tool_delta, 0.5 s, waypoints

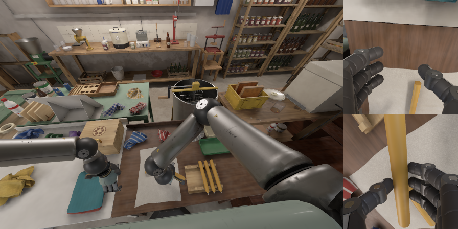R -8 738 223, 11 94 32, -40 34 -85, 18, tips 0 -18 144, 23 18 146, 0 18 146, -23 18 146. L -291 683 166, 0 100 0, -10 0 99, 49, tips 0 34 145, 23 -33 147, 0 -33 147, -23 -33 147. Base. Camera 816, 0 73 69, 100 0 0

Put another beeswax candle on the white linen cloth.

R449523496511485459485t500508497i500495498m500495498r500495498 L500500500500500500501t500500500i500500500m500500500r500500500 B500500500
